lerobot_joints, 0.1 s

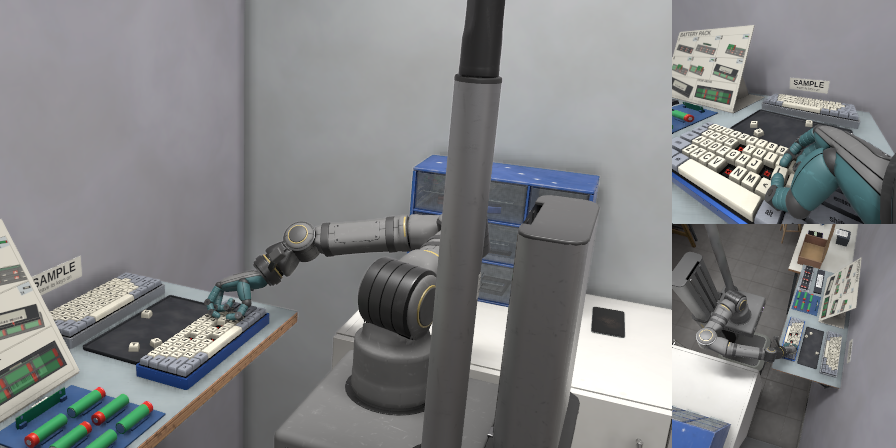R joints 105 83 81 117 -42 40 -3, 429 -90 34, -4 68 -74, 100 6 0, 5, tips 15 25 91, 15 49 93, 6 37 57. Torso joints 573. Base. Camera -237 980 635, 36 -88 -31, -92 -39 4
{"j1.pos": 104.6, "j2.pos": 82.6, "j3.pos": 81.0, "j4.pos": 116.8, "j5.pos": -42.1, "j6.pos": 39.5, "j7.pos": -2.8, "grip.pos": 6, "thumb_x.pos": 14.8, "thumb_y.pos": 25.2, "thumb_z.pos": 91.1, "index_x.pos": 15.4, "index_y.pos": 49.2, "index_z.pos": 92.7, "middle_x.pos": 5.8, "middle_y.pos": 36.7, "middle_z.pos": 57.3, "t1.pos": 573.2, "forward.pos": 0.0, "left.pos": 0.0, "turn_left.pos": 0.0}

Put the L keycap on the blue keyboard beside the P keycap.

{"j1.pos": 104.6, "j2.pos": 82.7, "j3.pos": 80.7, "j4.pos": 116.9, "j5.pos": -42.2, "j6.pos": 39.3, "j7.pos": -2.9, "grip.pos": 4, "thumb_x.pos": 14.8, "thumb_y.pos": 26.2, "thumb_z.pos": 91.0, "index_x.pos": 15.4, "index_y.pos": 48.2, "index_z.pos": 92.7, "middle_x.pos": 5.7, "middle_y.pos": 36.7, "middle_z.pos": 57.1, "t1.pos": 573.2, "forward.pos": 0.0, "left.pos": 0.1, "turn_left.pos": 0.0}
